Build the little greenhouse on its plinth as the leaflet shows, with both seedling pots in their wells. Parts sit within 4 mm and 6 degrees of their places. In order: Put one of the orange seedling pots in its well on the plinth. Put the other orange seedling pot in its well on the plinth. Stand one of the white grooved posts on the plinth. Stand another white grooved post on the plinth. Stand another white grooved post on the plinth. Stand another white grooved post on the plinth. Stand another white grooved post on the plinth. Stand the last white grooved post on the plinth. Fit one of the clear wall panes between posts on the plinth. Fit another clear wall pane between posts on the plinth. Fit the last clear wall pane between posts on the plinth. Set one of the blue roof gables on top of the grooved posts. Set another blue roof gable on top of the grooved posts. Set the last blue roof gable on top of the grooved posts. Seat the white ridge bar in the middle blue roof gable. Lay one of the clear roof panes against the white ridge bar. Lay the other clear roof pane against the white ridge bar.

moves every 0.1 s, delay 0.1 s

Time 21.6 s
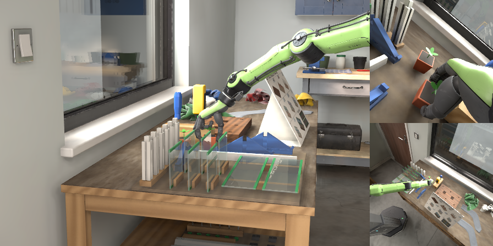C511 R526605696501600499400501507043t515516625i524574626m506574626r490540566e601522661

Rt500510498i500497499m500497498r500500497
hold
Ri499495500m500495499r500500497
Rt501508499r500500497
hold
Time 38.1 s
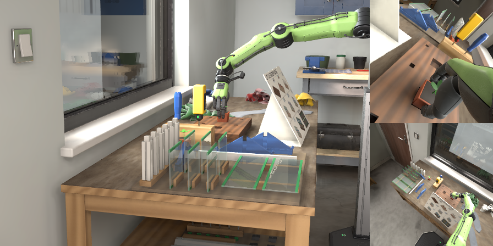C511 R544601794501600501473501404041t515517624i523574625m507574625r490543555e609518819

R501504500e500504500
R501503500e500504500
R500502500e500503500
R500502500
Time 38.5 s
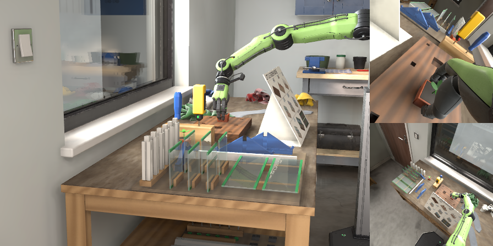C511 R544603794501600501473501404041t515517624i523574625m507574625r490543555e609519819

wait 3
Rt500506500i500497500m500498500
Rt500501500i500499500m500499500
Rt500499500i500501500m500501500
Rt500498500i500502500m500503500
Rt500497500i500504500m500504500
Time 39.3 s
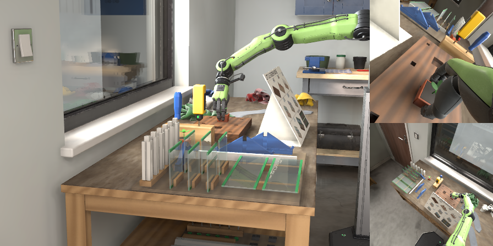C511 R544603794501600501473501404044t515516624i523574625m507574625r490543555e609520819

Rt500495500i500506500m500507500r500499501
Rt500493500i500508500m500508500r500499505
Rt500495500i500507500r500497506
Ri501504500r500498507
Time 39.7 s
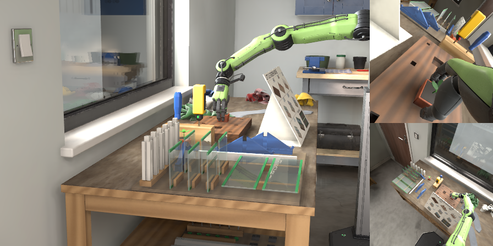C511 R544604794501600501473501404057t515510625i523582625m507583625r490542558e609520819

Rr500499505
Rr500500504
hold
Rr500500502
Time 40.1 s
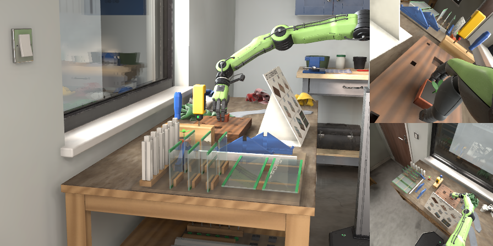C511 R544604794501600501473501404061t515509624i524584625m507584625r490540566e609520819

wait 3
R500496500
R500490500e500491500
R501484500e500483500
R502478500e500478500
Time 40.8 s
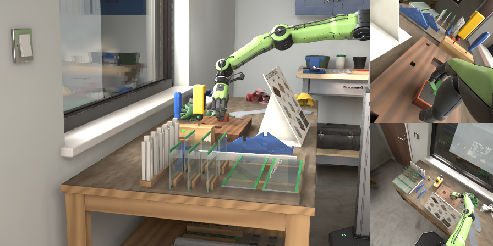C511 R544601794501600501473501404061t515509624i524584625m507584625r490540566e609516819

R501474500e500477499
R501471500e499476498
R501473500e499477499
R501476500e500478500
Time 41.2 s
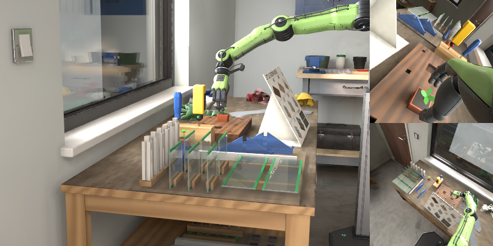C511 R544589794502600501474501403061t515509624i524584625m507584625r490540566e609506819

R501476500e500478500
R502477500e500478500
R502476499e500478500
R501477500e500478500
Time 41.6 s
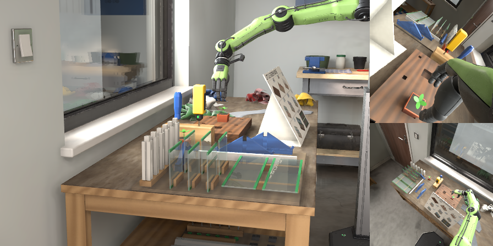C511 R544580795502600501474501403061t515509624i524584625m507584625r490540566e609496819

R501477500e500478500
R502477500e500478500
R502476500e500478500
R501476500e500478500
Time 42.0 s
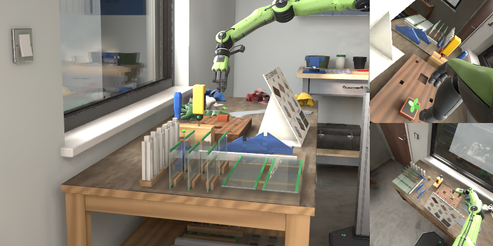C511 R544570794502600501474501403061t515509624i524584625m507584625r490540566e609486819

R501479500e500478500
R501484499e501480502
R501489500e501487501
hold
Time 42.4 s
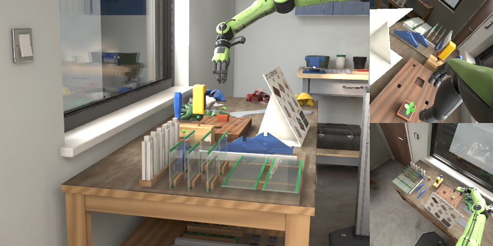C511 R544562794501600501473501404061t515509624i524584625m507584625r490540566e609478819

R500499500
hold
hold
hold
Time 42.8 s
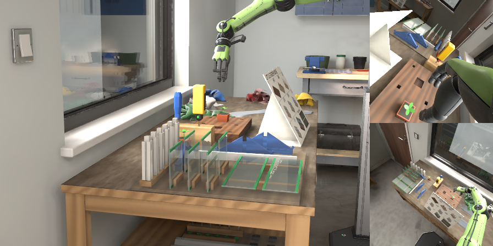C511 R544561794501600501473501404061t515509624i524584625m507584625r490540566e609478819

B501500501
B508500507
B521500518
B536501531
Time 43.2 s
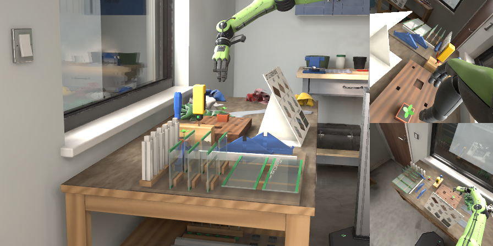C511 R544561788501600500475501403061t515509624i524584625m507584625r490540566e608478813

R500501492 B547502542
R500500491 B556503549
R501499495 B560503551
B561503551
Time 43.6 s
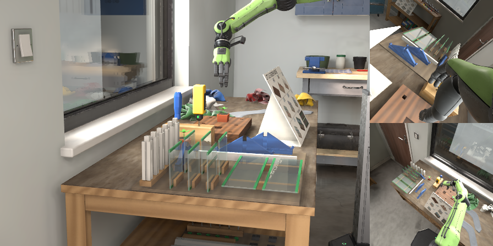C511 R542561744501600501487501401061t515509624i524584625m507584625r490540566e604478784

B558503548
B552502543
B542501534
B530501525
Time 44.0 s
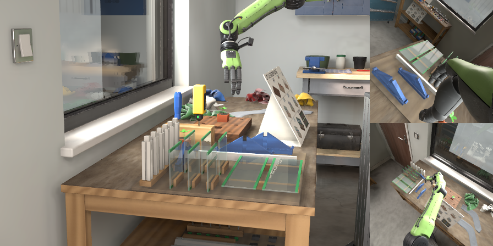C511 R549561690501600502502502400061t515509624i524584625m507584625r490540566e604477734

R500499505 B516501514
R500499507 B506500502
B506500494
R499499503 B513500489
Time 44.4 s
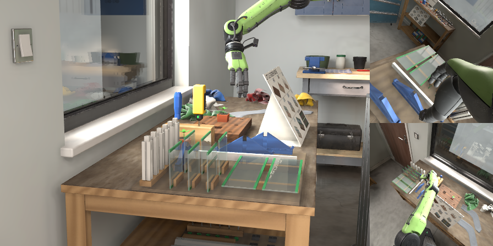C511 R550561684501600501504501400061t515509624i524584625m507584625r490540566e605478726

B520500485
B528500481
B535500476
R500500501 B541499471
